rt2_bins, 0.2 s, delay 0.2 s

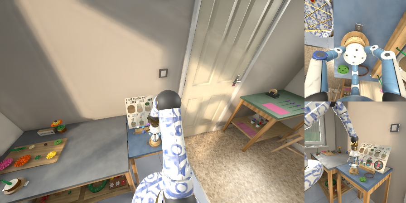R 481 -103 76, 0 -1 -100, 89 -46 1, 52, tips 0 -34 146, 29 16 146, -30 17 146. Base. Camera 21 117 811, 74 -32 -59, -39 -92 0

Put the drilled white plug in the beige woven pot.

0 128 128 124 128 128 128 188 128 128 128 128 128 128 128 128 128 128 128 128
